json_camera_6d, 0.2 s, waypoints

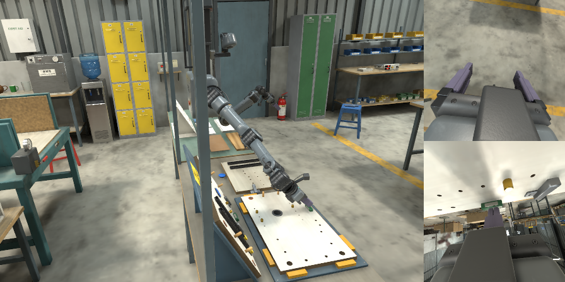R 446 286 1291, 73 57 38, -19 -37 91, 1. L 529 -283 2302, 70 58 43, 19 42 -89, 94. Base. Camera 821, -4 -93 -37
{"right": {"position": [0.446, 0.286, 1.291], "rotation": [-0.656, 0.737, 0.162, -0.188, -0.367, 0.911], "gripper": 0.001}, "left": {"position": [0.529, -0.283, 2.302], "rotation": [0.690, -0.700, -0.183, 0.192, 0.421, -0.886], "gripper": 0.094}, "base": [0.000, 0.000, 0.000]}

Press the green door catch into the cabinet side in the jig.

{"right": {"position": [0.448, 0.290, 1.296], "rotation": [-0.665, 0.730, 0.159, -0.190, -0.371, 0.909], "gripper": 0.005}, "left": {"position": [0.529, -0.284, 2.302], "rotation": [0.690, -0.700, -0.184, 0.192, 0.422, -0.886], "gripper": 0.094}, "base": [0.000, 0.000, 0.000]}
